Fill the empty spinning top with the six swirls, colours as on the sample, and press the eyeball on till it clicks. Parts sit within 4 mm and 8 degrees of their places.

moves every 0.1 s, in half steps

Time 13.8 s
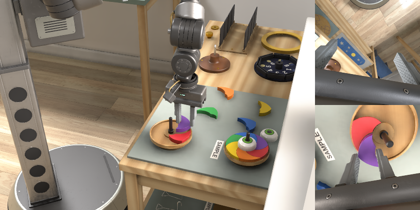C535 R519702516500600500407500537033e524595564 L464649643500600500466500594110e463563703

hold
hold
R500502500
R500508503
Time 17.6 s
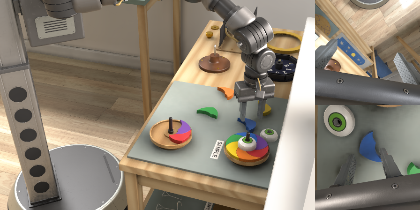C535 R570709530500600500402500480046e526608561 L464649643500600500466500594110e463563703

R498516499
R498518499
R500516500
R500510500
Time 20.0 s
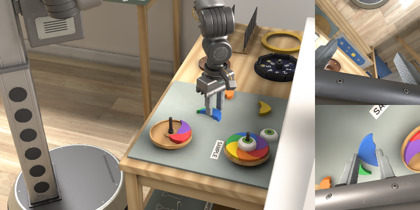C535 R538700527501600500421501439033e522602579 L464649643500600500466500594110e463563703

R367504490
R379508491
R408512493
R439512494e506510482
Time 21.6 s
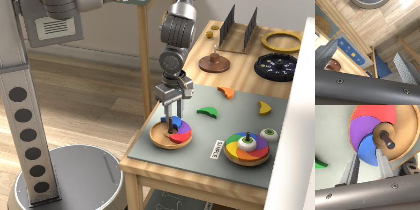C535 R511705525500600500420500440033e523608577 L464649643500600500466500594110e463563703

R500508500
hold
hold
hold
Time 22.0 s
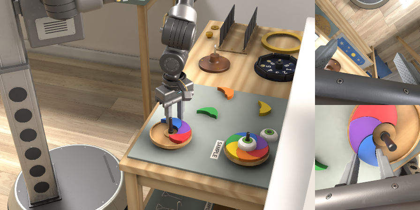C535 R511706525500600500420500441033e523609577 L464649643500600500466500594110e463563703

R500500500500500500513
hold
hold
hold
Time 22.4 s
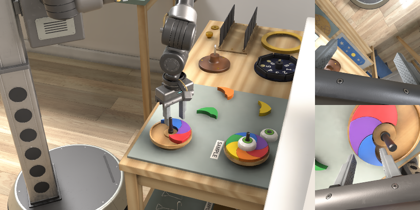C535 R511707525500600500420500441046e523609577 L464649643500600500466500594110e463563703

R500494500
R500484500
R506480505
R513484512500496500500
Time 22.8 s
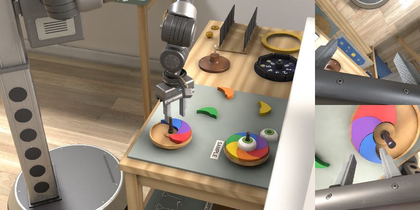C535 R511704525500600500420500441046e523607578 L464649643500600500466500594110e463563703

R532492527500492500500
R556496542500486500500
R575502557500484500500
R585508567500480500500
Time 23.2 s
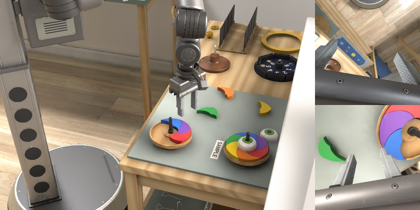C535 R521703533500600500425500434046e520605586 L464649643500600500466500594110e463563703

R586518568500480500500
R583526563501480498500
R569526552501484498500e492514517
R548520536501490498500e497508508
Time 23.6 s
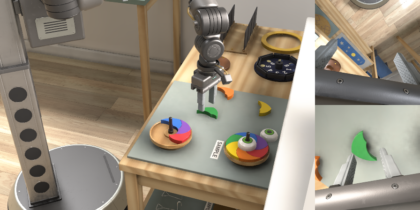C535 R538708546500600500435500424046e516608594 L464649643500600500466500594110e463563703

R526512519500494500500e500502500
R510506507e500502500
R503502502e500500500
Re499504502
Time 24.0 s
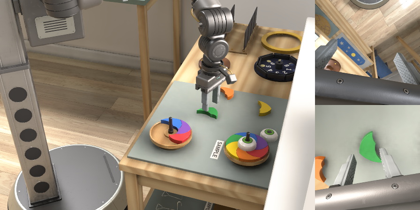C535 R540709548500600500436500423046e516608594 L464650643500600500466500594110e464563703

hold
hold
hold
hold
R498508499
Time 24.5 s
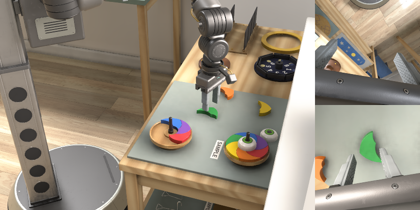C535 R540709548500600500436500423046e516609594 L464649643500600500466500594110e463563703

R498516499
R498518499
R500514500
R499510502
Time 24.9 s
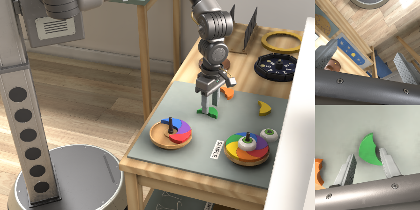C535 R540712548500600500436500423046e516611594 L464649643500600500466500594110e463563703

R497506500
hold
hold
R500500500500500500480
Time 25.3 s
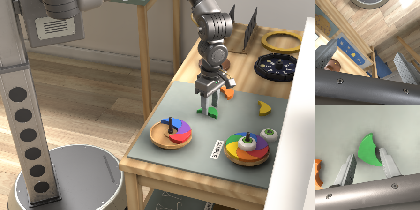C535 R540713548500600500436500423046e516612594 L464649643500600500466500594110e463563703

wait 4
R500500500500500500492
hold
hold
R500488500
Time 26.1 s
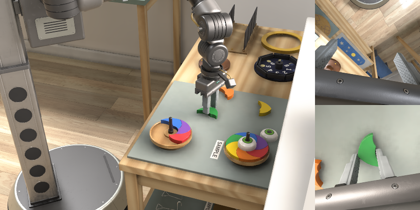C535 R540713548500600500436500423033e516612594 L464649643500600500466500594110e463563703

R498474499
R488452493500494500500
R472440487500486500500
R447446477500472500500
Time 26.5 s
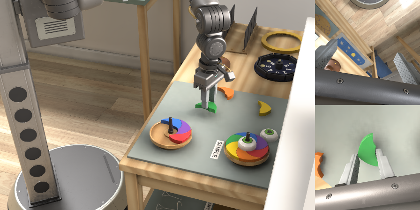C535 R538705546500600500439500421033e515606595 L464649643500600500466500594110e463563703

R421464472500460500500
R400484467500450500500
R391494465502446501500e510502483
R390500457500442503500e521500459
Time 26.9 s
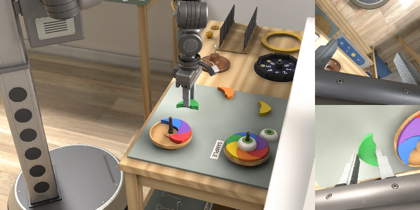C535 R520700540501600500467500406033e516605594 L464649643500600500466500594110e463563703

R397500447499442502500e530502435
R412504431500444500500e540508410
R433506426500450500500e539512396
R460510437500462503500e528498406
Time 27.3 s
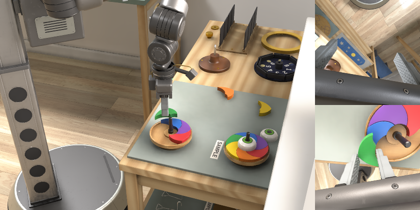C535 R502701528501600500503500400033e523606578 L464650643500600500466500594110e463563703

R477510457499476502500e516486432
R491506478500488500500
hold
hold
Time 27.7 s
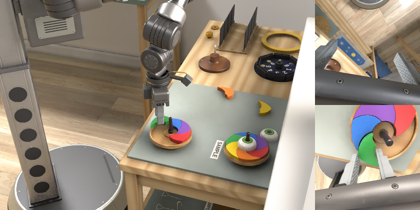C535 R499702522500600500514500401033e525604568 L464650643500600500466500594110e463563703

hold
hold
R500504500
R498506499500498500500
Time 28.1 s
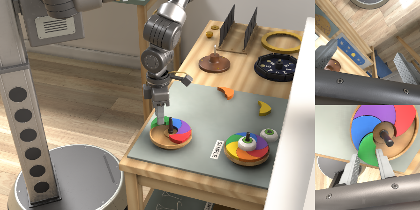C535 R499703522500600500515500401033e525604568 L464649643500600500466500594110e463563703

R498510499
R500510500
R502512501500502500500
R502512501500504500500
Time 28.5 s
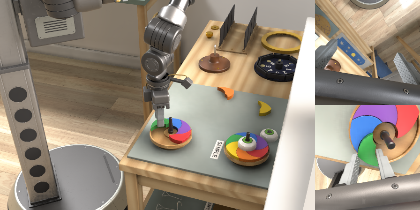C535 R499705522500600500515500401033e525606568 L464649643500600500466500594110e463563703

R502510501500504500500
R500508500
hold
hold
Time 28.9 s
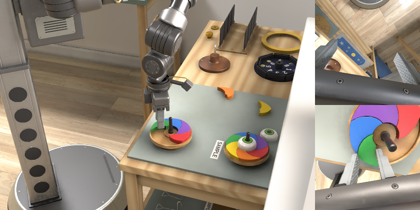C535 R499707522500600500513500401033e525608568 L464649643500600500466500594110e463563703

hold
R499500502500500500513
hold
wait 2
R500498500
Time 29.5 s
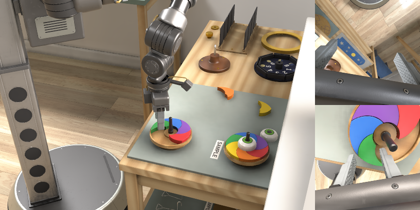C535 R499707522500600500513500401046e525608569 L464649643500600500466500594110e463563703

R500488500
R500480503500502500500
R502482514498510499500
R509488532498520499500
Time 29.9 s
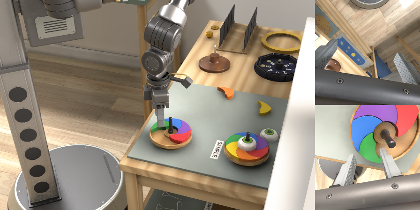C535 R499704523500600500511500401046e525606570 L464649643500600500466500594110e463563703

R529494557500540500500
R553498575500556500500
R586500575500570500500
R608500562500578500500e466488572
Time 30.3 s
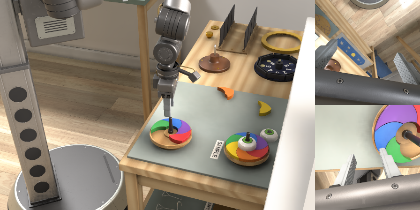C535 R509703536500600500477500403046e519605588 L464649643500600500466500594110e463563703

R626500543500582500500e479484537
R631500529500584500500e494484508
R634500519500582500500e506488485
R632500515501582498500e515492466
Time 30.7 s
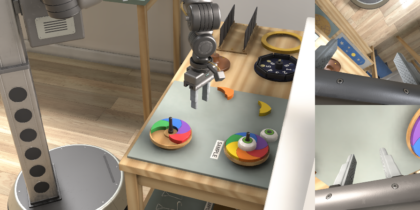C535 R534703543499600500429499430046e517602592 L464649643500600500466500594110e463563703

R634500511501582498500e523494447
R636500510498584499500e526490432
R634506509498582499500e528500423
R634512511500582497500e530522415
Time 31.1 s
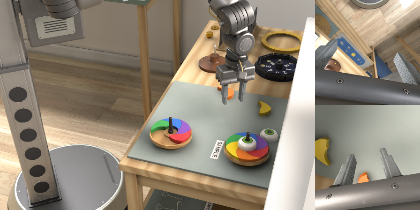C535 R558703545499600500404499471046e522601580 L464649643500600500466500594110e463563703

R625522514501578498500e530548405
R611530516501570498500
R583526513501552498500
R554518508501536498500
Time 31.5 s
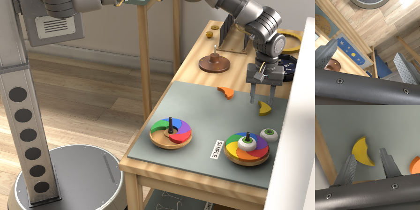C535 R581708549499600500402499521046e527611561 L464649643500600500466500594110e464563703

R525508504501518498500
hold
hold
hold
